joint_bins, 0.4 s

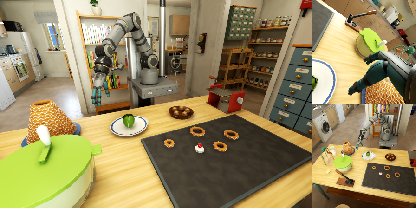R joints 74 23 28 104 -1 24 -17, 396 -351 195, -6 3 -100, 83 -55 -7, 81, tips 13 -8 104, 18 86 105, 3 86 105. Torso joints 581. Base. Camera 1023 -360 433, -84 36 -41, 39 92 -1

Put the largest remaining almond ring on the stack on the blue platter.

128 130 163 152 138 113 92 255 128 128 128 128 128 128 128 128 128 128 128 128 128
